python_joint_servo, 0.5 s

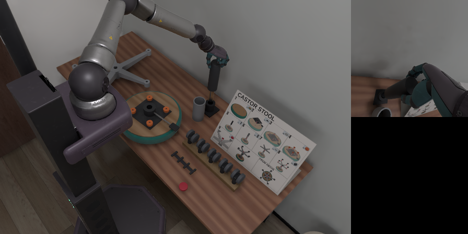R joints -35 77 -49 75 60 19 3, 712 31 333, 0 0 -100, 89 -46 0, 44, tips 15 16 124, 24 75 125, 6 76 125, -10 42 56, -22 41 51. Torso joints 920. Base. Camera -192 -673 1307, 43 47 -77, 74 -67 1
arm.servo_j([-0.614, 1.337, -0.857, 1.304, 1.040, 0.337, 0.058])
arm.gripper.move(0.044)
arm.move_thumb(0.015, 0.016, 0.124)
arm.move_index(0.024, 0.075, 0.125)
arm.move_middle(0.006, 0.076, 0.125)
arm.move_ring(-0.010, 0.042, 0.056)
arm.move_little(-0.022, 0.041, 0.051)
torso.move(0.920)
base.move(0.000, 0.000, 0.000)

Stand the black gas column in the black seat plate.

arm.servo_j([-0.752, 1.161, -0.938, 1.485, 0.988, 0.392, 0.063])
arm.gripper.move(0.029)
arm.move_thumb(0.018, 0.051, 0.114)
arm.move_index(0.022, 0.057, 0.121)
arm.move_middle(0.006, 0.058, 0.120)
arm.move_ring(-0.010, 0.044, 0.055)
arm.move_little(-0.021, 0.041, 0.051)
